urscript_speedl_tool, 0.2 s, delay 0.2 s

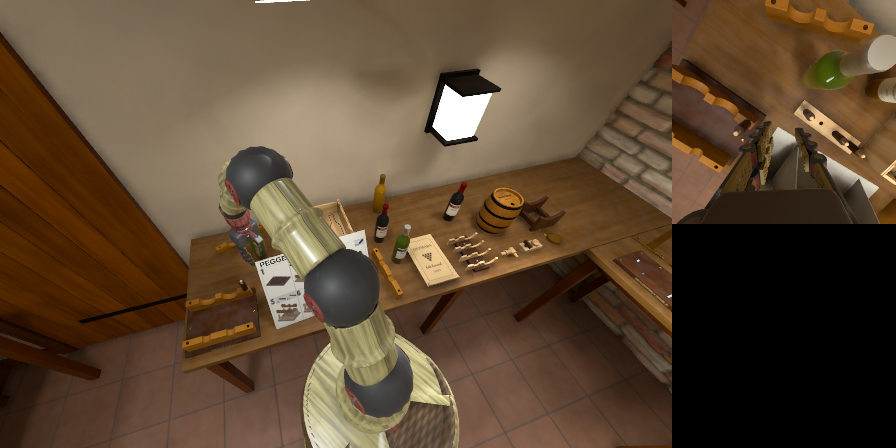R -318 865 574, 0 100 0, 57 0 82, 36. Base. Camera 1868, 0 76 65, 100 0 0

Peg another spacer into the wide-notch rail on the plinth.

speedl(in_tool([-0.008, 0.094, 0.100, 0.01, 0.00, -0.15]), a=5)
rq_move(179)
set_base([0.000, 0.000, 0.00])
